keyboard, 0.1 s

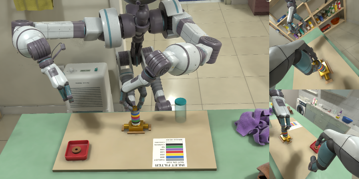R -359 903 1366, 21 97 8, 37 -1 -93, 30, tips 24 24 133, 25 93 135, 8 54 93. L -74 956 1352, 0 100 0, 100 0 -5, 18, tips 22 -37 153, 34 -76 155, 9 -75 154. Camera 1103, -4 54 84, 100 8 0

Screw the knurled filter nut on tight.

L> q5 z6 thumb 0 3 0 index 0 -3 0 middle 0 -3 0
